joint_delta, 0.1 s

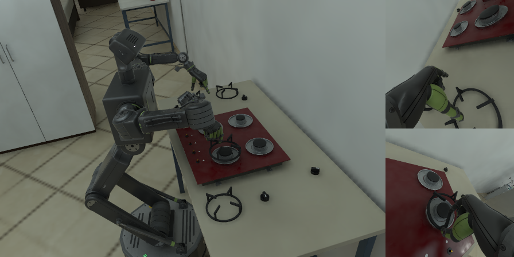R joints 106 23 -108 133 68 -102 139, 370 -95 130, 3 -2 -100, 86 -50 3, 26, tips 14 18 124, 14 74 125, 6 45 62, -10 43 56, -22 42 51. L joints 103 113 -107 113 104 -56 -37, 314 469 93, 0 0 -100, -86 51 0, 71, tips 15 12 123, 15 -104 124, 6 -44 77, -10 -39 72, -21 -37 68. Torso joints 396. Base. Camera 374 -1249 983, -7 83 -56, 99 0 -11

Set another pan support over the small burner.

R501499500501500498501485t502526493i505474493m500499501r500500500l501500500 L500500500500500500500501t500501501i500499500m500500498r500499496l499498492 B500500500
